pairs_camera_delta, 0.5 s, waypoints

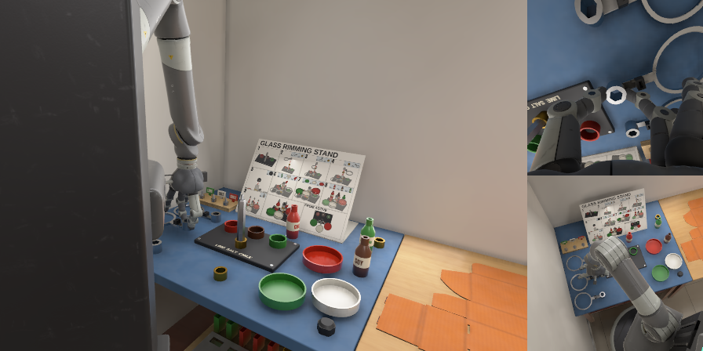R -239 141 1035, -5 96 29, -60 -26 76, 24, tips 0 -24 175, 30 114 166, 0 24 178, -30 113 166. Base. Camera 499, 5 -96 -29

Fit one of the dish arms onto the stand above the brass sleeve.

position x=+67 y=-69 z=-51 rotation rx=+0.6 ry=-10.3 rz=-2.1 grip=-15 thumb thumb_x=+0 thumb_y=+27 thumb_z=-12 index index_x=+0 index_y=-14 index_z=+9 middle middle_x=+0 middle_y=-42 middle_z=-21 ring ring_x=+0 ring_y=-14 ring_z=+9 | base forward=+0 left=+0 turn_left=+0.0
